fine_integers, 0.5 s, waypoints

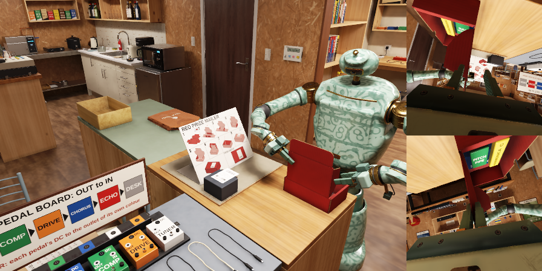R 552 14 178, -10 87 -48, -99 -8 8, 7. L 554 239 200, 6 -85 -52, 100 7 -2, 45. Base. Camera 1517 671 814, -53 -74 -42, -80 60 -2
55180,1365,17828,-16181,15682,10412,660,55424,23862,20016,15238,16555,-8762,4500,0,0,0

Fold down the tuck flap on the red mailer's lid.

55168,1384,17213,-16235,15878,10345,405,60064,20251,26519,15449,16981,-8777,4500,-2,8,5
